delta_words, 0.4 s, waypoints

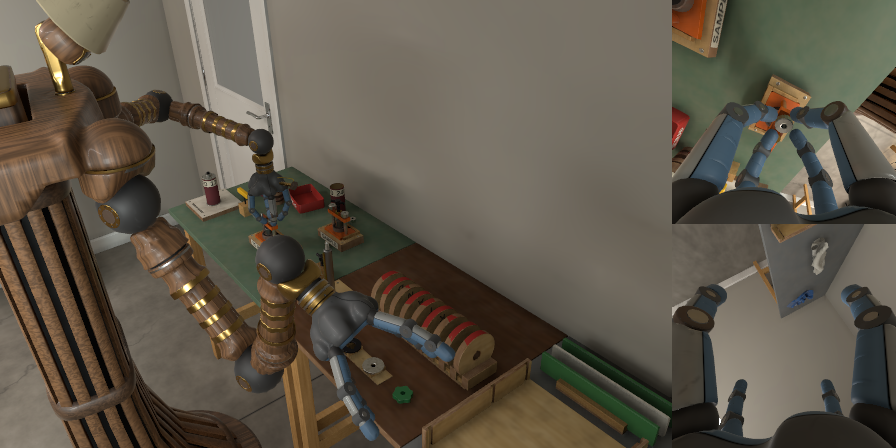R 55 700 670, 66 57 -49, 55 -81 -21, 195, tips 0 -110 179, 109 0 179, 0 109 179, -109 0 179. L -293 995 1753, 0 100 0, 29 0 -96, 33, tips 0 26 179, 26 0 179, 0 -27 179, -26 0 179. Base. Camera 1131, -4 51 86, 100 7 0

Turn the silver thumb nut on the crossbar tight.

R right 1 away 1i500500500m500500500r500500500 L down 1 ccw 10 close 1t500500500i500500500m500500500r500500500 B500501500
